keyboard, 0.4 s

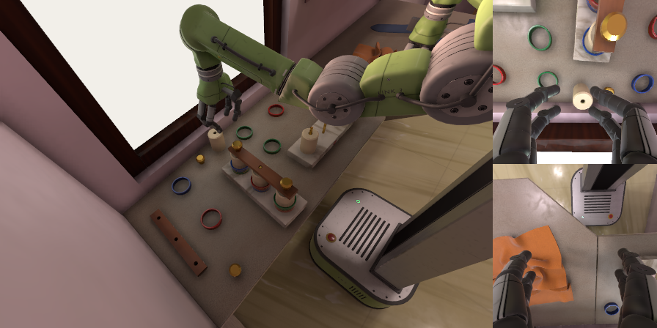R 465 465 667, 0 100 0, -69 0 -73, 126, tips 18 -74 147, 18 74 147, -18 74 147, -18 -74 147. L -111 476 502, 2 100 -1, -68 0 -73, 44, tips 18 30 146, 18 -30 147, -18 -30 147, -18 30 147. Base. Camera 603, -7 81 58, 100 9 0

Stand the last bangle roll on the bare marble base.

L> a26 f26 w5
